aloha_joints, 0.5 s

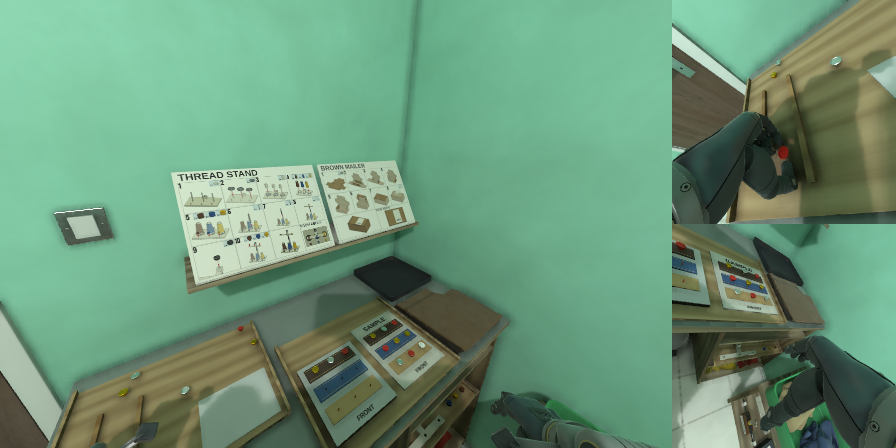R joints 93 16 -56 135 22 -102 -3, 345 -363 107, 5 -4 -100, 95 -31 6, 96, tips 15 -12 123, 21 106 124, 4 106 125, -13 107 122, -28 104 102. L joints 94 15 -73 113 1 -83 24, 405 405 6, 0 0 -100, -75 -66 0, 15, tips 17 -26 106, 17 -68 108, 6 -44 74, -10 -40 66, -22 -39 59. Torso joints 532. Base. Camera 125 -10 635, 94 -10 -33, -10 -99 0
[1.645, 0.269, -1.272, 1.974, 0.009, -1.450, 0.424, 0.16, 0.017, -0.026, 0.106, 0.017, -0.068, 0.108, 0.006, -0.044, 0.074, -0.010, -0.040, 0.066, -0.022, -0.039, 0.059, 1.621, 0.271, -0.971, 2.354, 0.387, -1.773, -0.057, 1.00, 0.015, -0.012, 0.123, 0.021, 0.106, 0.124, 0.004, 0.106, 0.125, -0.013, 0.107, 0.122, -0.028, 0.104, 0.102, 0.532, 0.000, 0.000, 0.000]

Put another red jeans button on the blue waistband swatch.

[1.636, 0.229, -1.243, 1.966, -0.015, -1.430, 0.391, 0.05, 0.018, -0.031, 0.106, 0.018, -0.059, 0.108, 0.006, -0.044, 0.073, -0.010, -0.040, 0.066, -0.021, -0.039, 0.059, 1.621, 0.270, -0.971, 2.354, 0.386, -1.772, -0.057, 1.00, 0.015, -0.012, 0.123, 0.021, 0.106, 0.124, 0.004, 0.106, 0.125, -0.013, 0.107, 0.122, -0.028, 0.104, 0.102, 0.532, 0.000, 0.000, 0.000]
